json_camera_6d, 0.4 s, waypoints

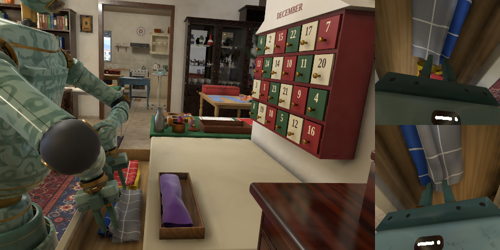R -223 285 764, 24 94 23, 96 -26 7, 24. L -254 232 1007, 23 94 23, -97 25 -5, 24. Base. Camera 1118, 6 -98 -21
{"right": {"position": [-0.223, 0.285, 0.764], "rotation": [-0.123, -0.203, 0.971, 0.963, -0.262, 0.067], "gripper": 0.024}, "left": {"position": [-0.254, 0.232, 1.007], "rotation": [0.105, 0.213, -0.971, -0.967, 0.251, -0.049], "gripper": 0.024}, "base": [0.000, 0.000, 0.000]}

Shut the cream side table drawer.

{"right": {"position": [-0.237, 0.268, 0.758], "rotation": [-0.123, -0.218, 0.968, 0.991, -0.079, 0.108], "gripper": 0.024}, "left": {"position": [-0.269, 0.214, 1.002], "rotation": [0.108, 0.207, -0.972, -0.993, 0.076, -0.094], "gripper": 0.024}, "base": [0.000, 0.000, 0.000]}
